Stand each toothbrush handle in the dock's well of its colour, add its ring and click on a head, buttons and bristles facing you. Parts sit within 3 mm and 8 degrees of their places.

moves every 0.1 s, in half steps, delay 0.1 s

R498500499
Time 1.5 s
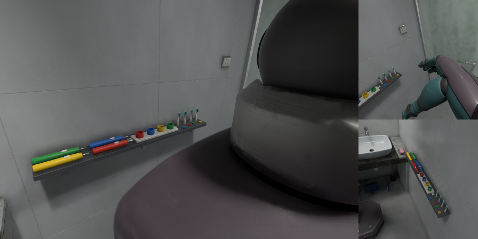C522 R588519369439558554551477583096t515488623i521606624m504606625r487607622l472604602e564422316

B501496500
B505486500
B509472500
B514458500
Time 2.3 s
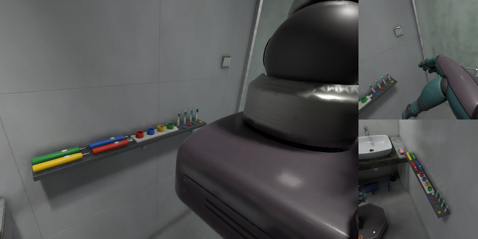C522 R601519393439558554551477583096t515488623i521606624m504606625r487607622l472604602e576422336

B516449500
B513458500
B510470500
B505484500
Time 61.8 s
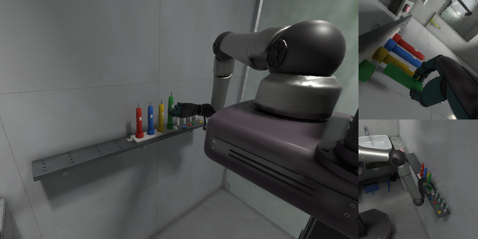C522 R494572467414500551449498414020t516530624i524565625m507565625r490543556l478542551e544493420

R502500513502500501500
hold
hold
hold
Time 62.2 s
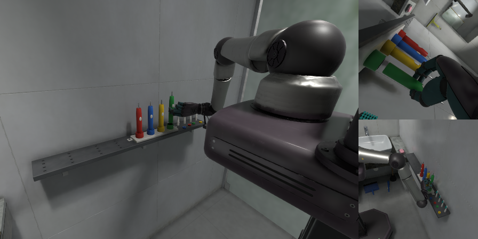C522 R495572471414500551449500414020t516530624i524565625m507565625r490543556l478542551e545496420

hold
Ri499487497m499489496
R498498495
hold
R498498495
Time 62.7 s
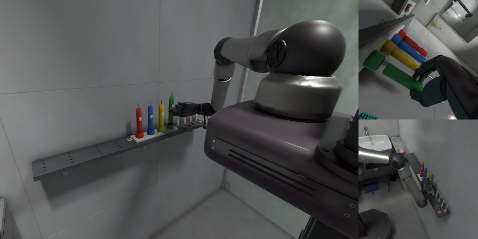C522 R494572471414500551449499414020t516530624i525565626m506565625r490543556l478542551e545496420

hold
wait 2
R501504498500496500500
R501512498499494497500
R501524498499494497500
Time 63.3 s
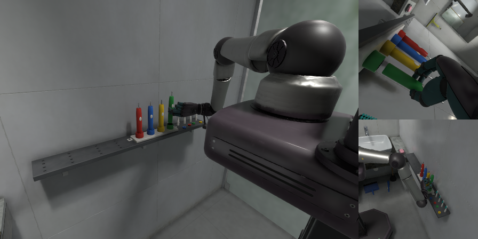C522 R494572471414500551449499414020t516530624i525565626m506565625r490543556l478542551e544497420

R501530498
R501532498
R501530496
R501522496
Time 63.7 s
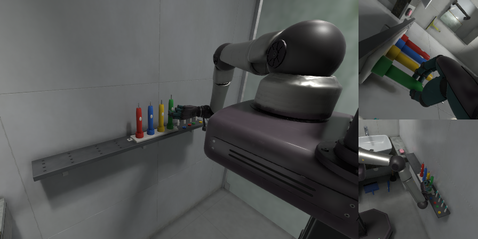C522 R494577471412501548452499412020t516530624i525565626m506565625r490543556l478542551e545502420

R499516496
R501508498
hold
hold
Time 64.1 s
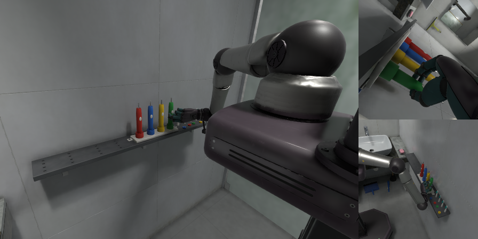C522 R494581471412501548452499412020t516530624i525565626m506565625r490543556l478542551e545506420

hold
R499498497t501518494i498490497m500492497
R499496497t500506498i499497499m500497499
Rt500499500i500501500m500501500
R504494495t500497500i500503500m500503500
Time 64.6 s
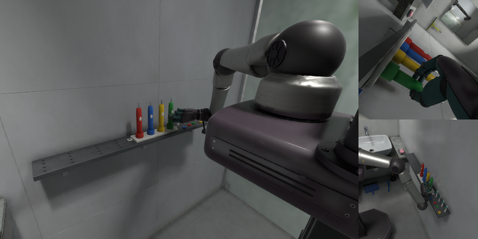C522 R494581471412501548452499412022t515529624i524566626m506566625r490543556l478542551e545506420

R515496486t500496500i500505500m500505500
R530496475t500495500i500506500m500505500r500498504l500498504
R547500461i500503499m500502500r500499504l500499503e522480503
R559500457t500498500r500498506l501498506
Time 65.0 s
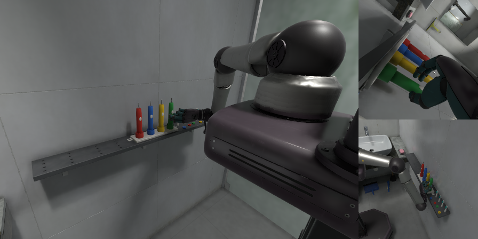C522 R497581468413501548452499413032t515524624i524572626m506571625r490542558l478540553e546504420

R560500468i499499500r500500504l501499504
R549500481r500500503l501499504
R530498493r500500502
Rr500500502l500500502
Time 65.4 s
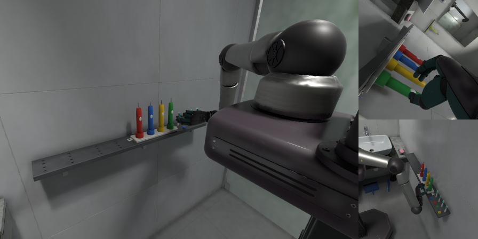C522 R506581464413501549451499413033t515523624i524571626m506571625r490541563l479539558e550502420

hold
Rr500500501
Rr500499501
hold
Rt500497501i500505501m500496498
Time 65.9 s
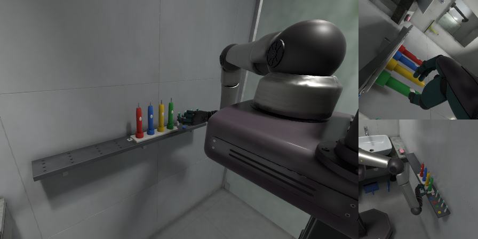C522 R507581463412501548452499412033t515523624i523571626m506571625r490541565l478539560e551502420

Rt499486502i497516502m499483487
Rt500475501i495526500m499475469
Rt500471498i494525498m500479460
Rt500479497i494518496m501491469
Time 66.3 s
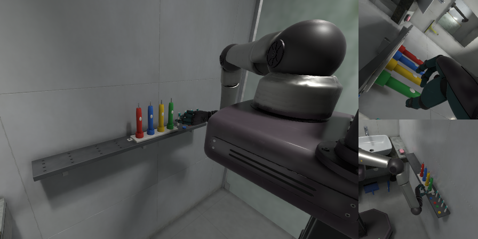C522 R507581463412501548452499412052t515503626i520593627m505548601r490540566l478539560e551502420

Rm501499482
Rm500500492
Rm500500496
R501500498497500501500t500510501i500495501
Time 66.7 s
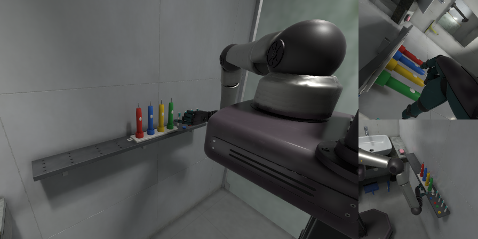C522 R507581463412501548452499412071t515488623i515605624m506544576r490540566l478539560e551502420

R500502500492506504500t500516500i500489501
R500504500482514509500t500514498i500486501
R502504501475522512500t500511492i500487493
R502506501469526515500t500512485i500487486
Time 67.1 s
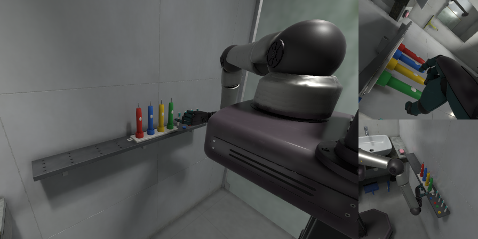C522 R507581464415502552448492415048t515504622i515592625m506544575r490540566l478539560e552502420

R501506503468528514500t501510486i501488484
R501506504468528514500t501511491i501490490
R501504504468530514500t501510496i501490496
R501504504467530516500t500503500i500499499
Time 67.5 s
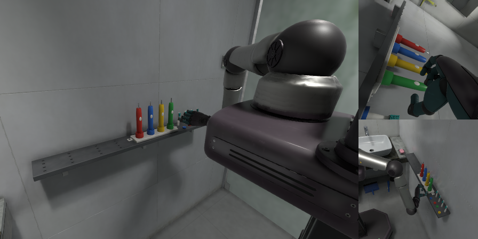C522 R508583465424506565436472428025t516519608i516575608m506544575r490540566l478539560e555503420

R501506503467528516500t500504498i501495498m500500498r500500499l501500498
R501506504467528516500t500501500i500497500m500500499r500500501l501500500
R501506504467528516500r500500501
R501504504467528516500t500499500m500500501l500500501
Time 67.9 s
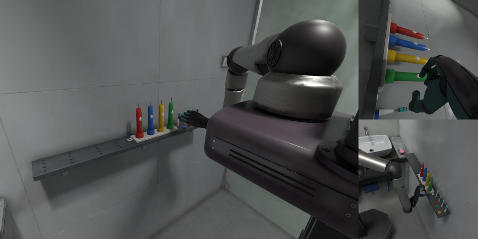C522 R508584467436513575429453448018t516523607i517570607m506544573r490540566l479539559e558503420

R501504504467528516500t501504498i501495498m500500499r500500498l500500499
R501504504467528516500t501502500i500500499m500500501r500500499l499500500
R501504504468530514500i500501500r500500501l500500501
R501504504468530514500m500500501r500500501l500500501
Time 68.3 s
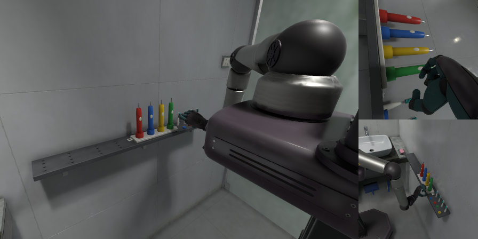C522 R509586469447524582427437471015t517525606i517568607m506543574r490540565l478539559e561502420

R500504506467528516500l501500500
R500504506467528516500
R500504506467528516500
R500504506468528514500
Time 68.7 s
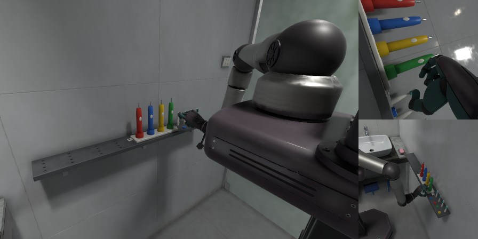C522 R509587470459536584431428498016t517525607i517569607m506543574r490540566l479539560e563501420

R500504506467528516500
R502504507467528516500
R502504507467530516500e522488499
R501504509465530515500
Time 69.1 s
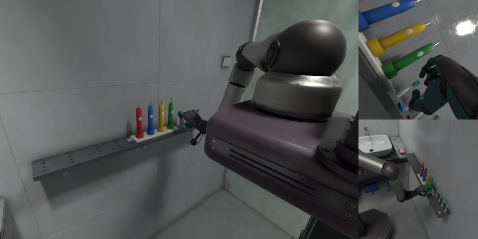C522 R510589472469549581440423524016t517525607i517569607m506543574r490540566l479539560e566499420

R501504509465528515500
R501502509467528516500
R503504510468528514500
R501504509468528514500
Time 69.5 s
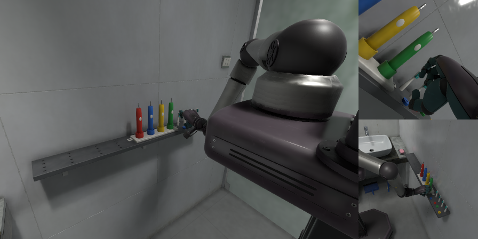C522 R510590474477563574454426549016t517525607i517569607m506543574r490540566l479539560e569496420

R501504509468528514500
R501502509467528516500
R503504510467530516500
R503504510465530515500
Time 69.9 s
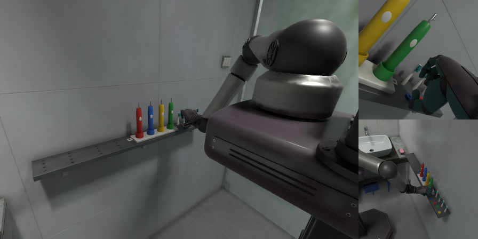C522 R511592475483575564470434569016t517525607i517569607m506543574r490540566l479539560e571494419

R503504510467528516500e510484497
R502504511467528516500e510484497
R503504510468528514500e505484498
R502504511466528513500e501482498
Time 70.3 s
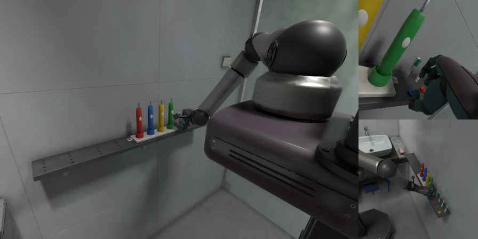C522 R511594477485585550490448585016t517525607i517569607m506543574r490540566l479539560e572491419

R502504511466528513500
R502506511467528516500
R505506510467528516500
R505506510467528516500
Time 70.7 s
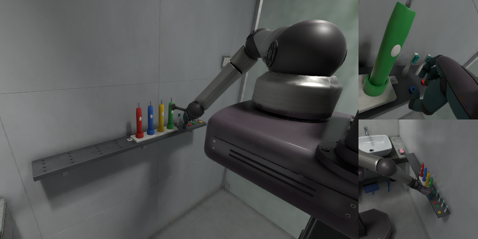C522 R512595478484592535509466594016t517525607i517569607m506543574r490540566l479539560e572488418

R504504512467530516500
R504504512468528514500
R503504510470526513500e489490500
R502504505475520510500
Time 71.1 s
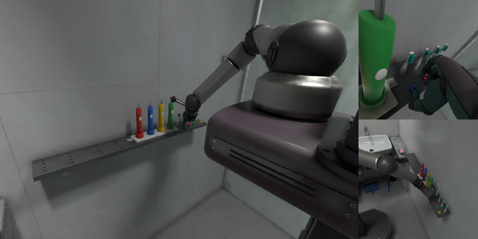C522 R512597480479596519528487595016t517525607i517569607m506543574r490540566l479539560e570485418

R501502503485512507500
hold
hold
hold
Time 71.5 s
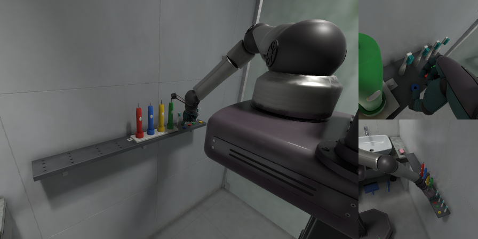C522 R512597481476596512535497594016t517525607i517569607m506543574r490540566l479539560e570484418

hold
hold
R503498499
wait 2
R503510497
R503522497
R503534497500502500500
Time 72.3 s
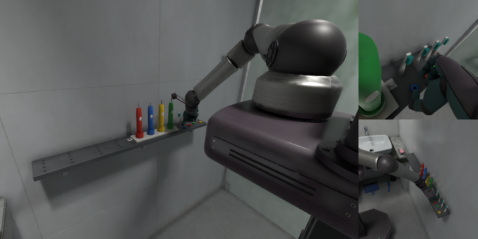C522 R513598481477596512535497594016t517525607i517569607m506543574r490540566l479539560e570484418

R501536498
R501532496
R501524498
R501514496
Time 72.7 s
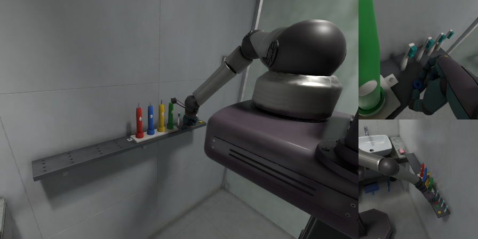C522 R513604481477597512535497593016t517525607i517569607m506543574r490540566l479539560e569489419

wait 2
R501504498t499499500
hold
Rt500504501i501495500
Rt500504501i500495500
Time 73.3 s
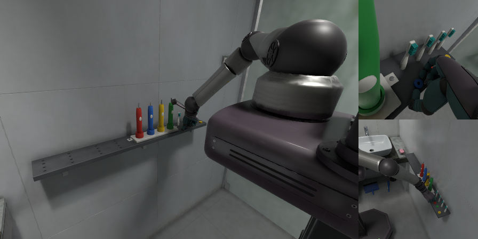C522 R513605481477596512535497593016t517525605i517569607m506543574r490540566l479539560e569490419

Ri500495500
Rt500503501i500495501
Ri501495500
Rt500503501i501495500
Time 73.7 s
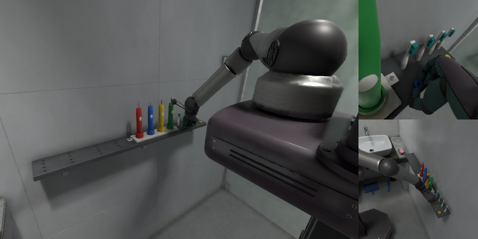C522 R513605481477596512535497593009t518528606i518562608m506543574r490540566l479539560e568490419

Rt500504501i501494500
Rt500501500i500498499
Rt500503499i500497497m500500497r500500497l500500498
hold
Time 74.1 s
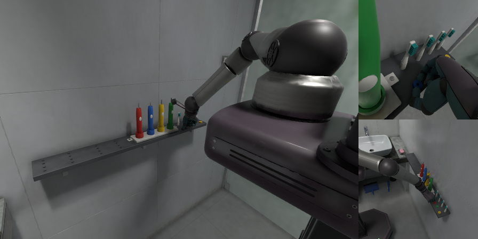C522 R513605481477596512535497593007t518529606i518560609m506543574r490540566l479539560e569490419

Rt500504499i501495498m500500497r500500497l501500497
Rm500500497r500500497
Rm500500497r500500497l501501497
hold
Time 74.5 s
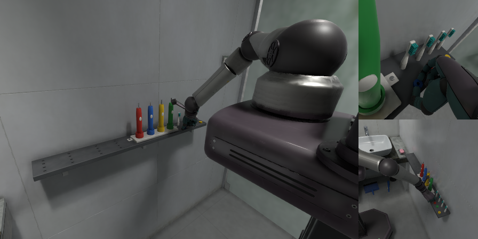C522 R513605481477596512535497593006t519531606i518561608m506544570r490540562l479539556e569490419

Rt499502499m500500497r500500497l500500498
Rm500500497r500501498l500500498
R503500499
R503486499m500501498r500501499l500501499
R501468496
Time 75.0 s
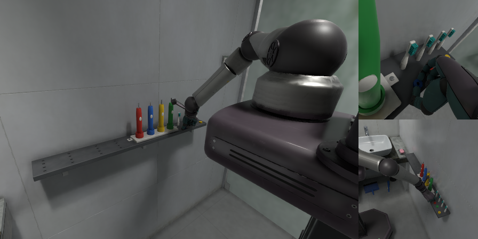C522 R513605481477596512535497593006t519531606i518561609m506544566r490541559l479540553e569490419

R499446491r499501499l500501499e511458493
R496430482t499501499i500495498m500500501r499501500l500501500e514448490
R487422464m500500502r500500501l500500501
R477418443498502499500r500500502
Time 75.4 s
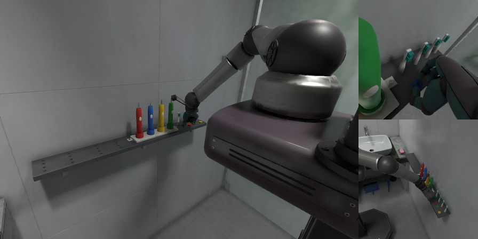C522 R513598480477596512536497593007t518531607i518561609m506544565r490542558l478541552e570484418

R466410429i501495498m500500502l501499502
R458404422498504499500
R445400426497504501500e481422476
R436398433497504501500t500502498e475426474
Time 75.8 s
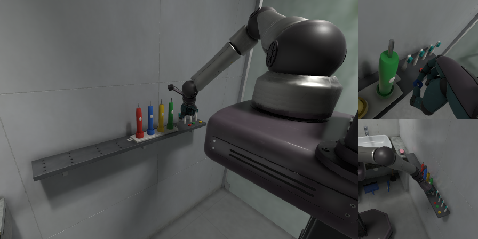C522 R508583470477597512537497593007t518531607i518561609m506544567r490542560l479540554e569471415

R426398444497504501500m500500499r500500499l500500499e468436476
R417402454t500503498i501494497e455444478
R404412460500504500500m500500498r500501498l500501498e442460484
R393428460498504499500t500501499i501495498l500501499e431476491
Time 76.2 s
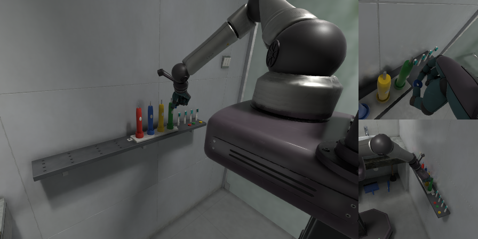C522 R496565460477597512539498592007t518531607i518561609m506544567r490541559l478540554e564459411

R388452463i501496498m500500501r500500501e420496498
R389472465498504499500t499501499l501499501e416512503
R410490473
R433498479l501499501
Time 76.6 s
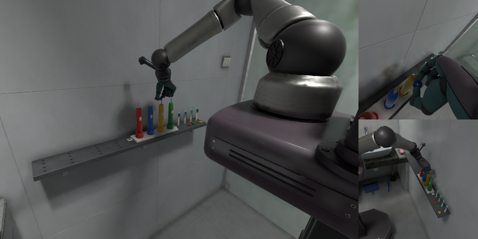C522 R477556453477597511541499591007t518531607i518561609m506544567r490542559l478541553e551456410

R466502488499502502500
hold
hold
hold
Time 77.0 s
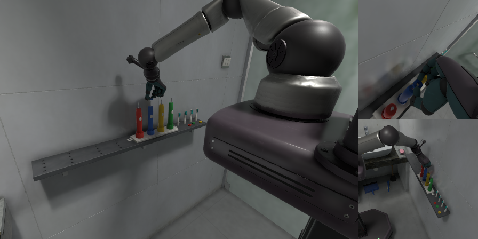C522 R468556451477597511543499590007t517531607i518561609m506544567r490542560l479540554e544459410

R503504499497500501500
R500508500494498500500
R502512501
R502514501494500500500
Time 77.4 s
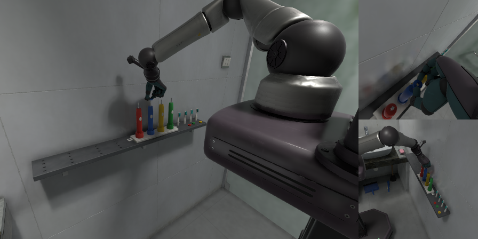C522 R468556451477597510542501591007t517531607i518561609m506544567r490542560l479540554e545459411

R503518499
R503522499
R501526498
R501526498
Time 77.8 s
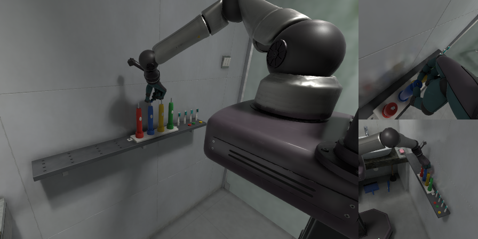C522 R468559451477597507542503590007t517531607i518561609m506544567r490542560l479540554e544461412

R501522498
R503516499
R503508499
hold
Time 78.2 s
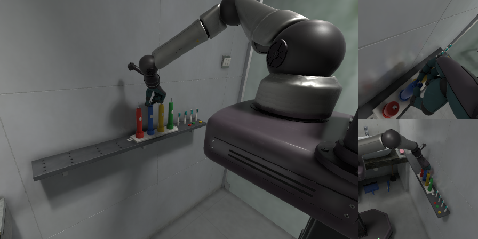C522 R468564451477597507542503590007t517531607i518561609m506544567r490542560l479540554e543464412

hold
R501498498t500501499i500497499m500500501
Ri500499500m500500501
R501496498t500499500i500501500m500500499
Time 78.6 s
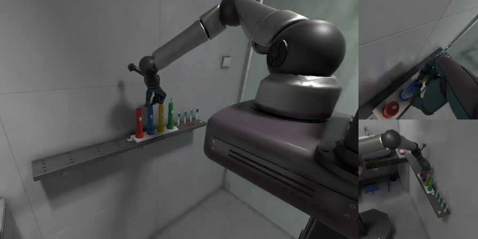C522 R468564451477597507542503590007t517531607i518561609m506544567r490542560l479540554e543464413

R503492497t500496500i500503499m500500499
R507478492t500494500i500505499
R513464488t499493501i499508499m500499503r500500502l500500502
R523454489t499498500m500499505r500498503l500500503
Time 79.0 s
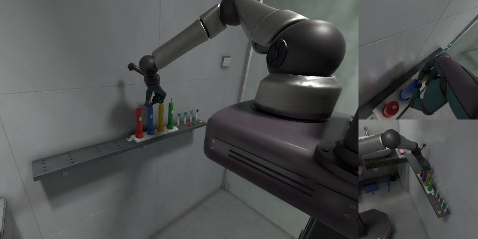C522 R468563451477597507542503590012t517527607i518564608m506544567r490542560l479540554e543463412

R534456495i499503500m500500505r500498503l500500503
R551464512t500501499m500500504r500499503e549474492
R564474529l500500502
R585486547500502500500r500500502
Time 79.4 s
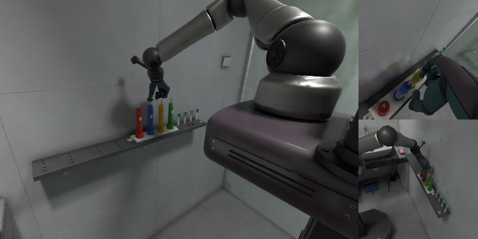C522 R473556450477597508542503590017t517524607i517570608m506544573r490540564l479540557e549457410

R598496558500504500500
R604514566500506500500l500499501
R603530570502510501500e559518506
R595548574502512501500e548534515
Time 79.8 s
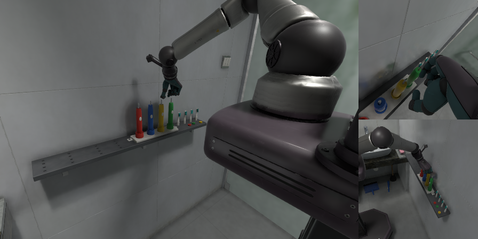C522 R488555459477597508544503590017t517524606i517570608m506543574r490540566l478539559e561454409

R591560574503514499500e538544520
R584566574503514499500l501500500e529550521
R583568571503514499500
R581570571504514501500
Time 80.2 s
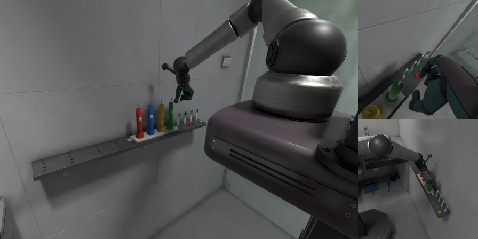C522 R504564472478597510551502586017t517524606i517570608m506543574r490540566l478539559e568461411

R579570570504514501500
R579572570502512501500
R579572572503510499500e519568517
R581572573503510499500
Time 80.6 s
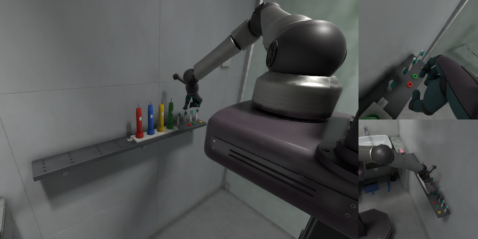C522 R518577485478597513558502582017t517524606i517570608m506543574r490540566l479539559e572471415

R579572570503510499500
R576568567502510501500
R569562562502508501500
R555548549
